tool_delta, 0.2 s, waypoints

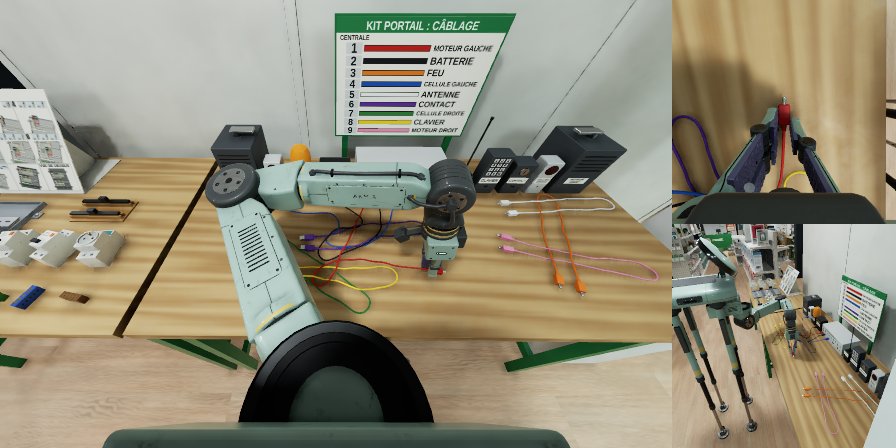R 230 478 264, 21 98 -3, -15 0 -99, 14. Base. Head 0 50. Camera 510, 0 77 64, 100 0 0

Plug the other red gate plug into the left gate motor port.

R495497466502500493486 B500500500
